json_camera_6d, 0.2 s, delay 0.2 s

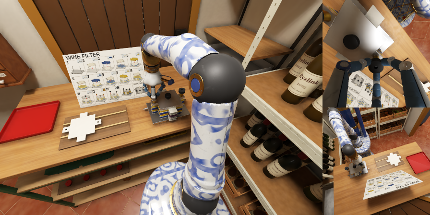R -37 -59 660, 1 68 74, -85 39 -35, 27, tips 0 -21 144, 17 10 144, -20 13 145. Base. Camera 594, 0 -67 -74
{"arm": {"position": [-0.037, -0.059, 0.660], "rotation": [0.525, 0.624, -0.579, -0.851, 0.390, -0.352], "gripper": 0.027, "thumb": [0.000, -0.021, 0.144], "index": [0.017, 0.010, 0.144], "middle": [-0.020, 0.013, 0.145]}, "base": [0.000, 0.000, 0.000]}

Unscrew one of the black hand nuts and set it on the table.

{"arm": {"position": [-0.038, -0.061, 0.661], "rotation": [0.999, 0.033, -0.043, -0.053, 0.737, -0.674], "gripper": 0.012, "thumb": [0.000, -0.002, 0.134], "index": [-0.011, 0.000, 0.127], "middle": [0.008, -0.005, 0.126]}, "base": [0.000, 0.000, 0.000]}
